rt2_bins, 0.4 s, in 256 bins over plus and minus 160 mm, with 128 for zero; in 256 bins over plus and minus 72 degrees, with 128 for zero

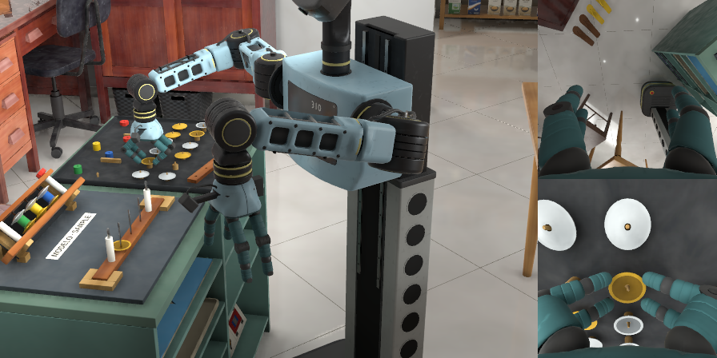R 298 -544 16, 0 0 -100, 74 -67 0, 32, tips 19 -24 109, 19 24 109, -19 24 109, -19 -25 109. L 519 402 276, 0 0 -100, 0 -100 0, 112, tips 19 66 131, 19 -66 131, -19 -66 131, -19 66 131. Base. Camera 1031 1414 947, -45 -78 -43, -86 50 -2

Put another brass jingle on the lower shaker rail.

0 128 128 128 128 128 128 205 128 132 128 128 124 128 128 124 128 128 132 128 128 128 128 128 128 128 0 128 128 128 128 128 128 128 128 128 128 128 128 128 128 128
